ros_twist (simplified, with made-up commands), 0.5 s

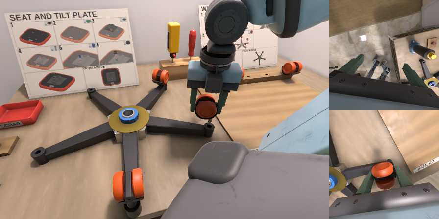R 319 -389 94, 0 -1 -100, -87 -50 1, 57. L 502 265 275, 0 0 -100, 44 -90 1, 110. Base. Head -52 40. Camera 206 -67 363, 47 -60 -65, -79 -62 0

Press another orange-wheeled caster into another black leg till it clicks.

right_twist: {linear: {x: -0.004, y: 0.013, z: -0.014}, angular: {x: 0.00, y: 0.00, z: 0.00}}
right_gripper: {position: 0.047}
left_twist: {linear: {x: 0.000, y: 0.000, z: 0.000}, angular: {x: 0.00, y: 0.00, z: 0.00}}
left_gripper: {position: 0.110}
cmd_vel: {linear: {x: 0.000, y: 0.000}, angular: {z: 0.000}}
head: {pan: 0.00, tilt: 0.00}
